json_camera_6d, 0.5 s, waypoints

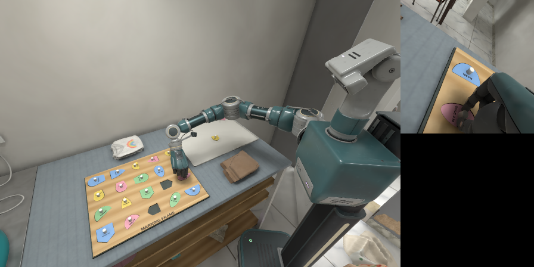R -84 205 904, -2 81 59, 37 55 -75, 1, tips 15 35 125, 16 58 126, 7 45 65, -10 42 58, -22 41 53. Base. Camera 735, 2 -80 -60
{"arm": {"position": [-0.084, 0.205, 0.904], "rotation": [0.930, -0.198, 0.309, 0.366, 0.554, -0.748], "gripper": 0.001, "thumb": [0.015, 0.035, 0.125], "index": [0.016, 0.058, 0.126], "middle": [0.007, 0.045, 0.065], "ring": [-0.010, 0.042, 0.058], "little": [-0.022, 0.041, 0.053]}, "base": [0.000, 0.000, 0.000]}

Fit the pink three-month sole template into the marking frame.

{"arm": {"position": [-0.083, 0.206, 0.904], "rotation": [0.930, -0.198, 0.309, 0.366, 0.555, -0.747], "gripper": 0.012, "thumb": [0.015, 0.028, 0.125], "index": [0.015, 0.066, 0.126], "middle": [0.007, 0.045, 0.067], "ring": [-0.010, 0.042, 0.060], "little": [-0.021, 0.039, 0.055]}, "base": [0.000, 0.000, 0.000]}
